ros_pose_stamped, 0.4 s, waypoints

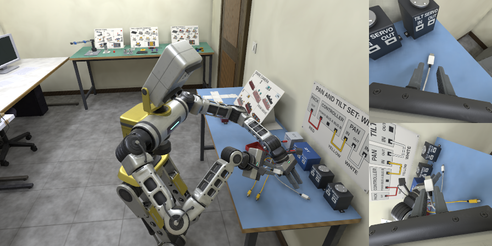R 529 28 987, 65 56 -51, -1 -67 -75, 16. L 641 147 854, 67 -19 -72, -28 -96 0, 29. Base. Camera 551 -752 1627, -40 76 -51, 89 45 -2
right_pose: {position: {x: 0.5285, y: 0.0283, z: 0.9872}, orientation: {x: -0.856, y: 0.145, z: -0.316, w: 0.382}}
right_gripper: {position: 0.0159}
left_pose: {position: {x: 0.6412, y: 0.1470, z: 0.8541}, orientation: {x: 0.917, y: -0.131, z: 0.373, w: 0.052}}
left_gripper: {position: 0.0288}
base: {forward: 0.0000, left: 0.0000, turn_left: 0.000}

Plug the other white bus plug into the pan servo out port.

right_pose: {position: {x: 0.5288, y: 0.0281, z: 0.9868}, orientation: {x: -0.856, y: 0.145, z: -0.316, w: 0.382}}
right_gripper: {position: 0.0000}
left_pose: {position: {x: 0.6746, y: 0.1352, z: 0.8169}, orientation: {x: 0.917, y: -0.130, z: 0.372, w: 0.053}}
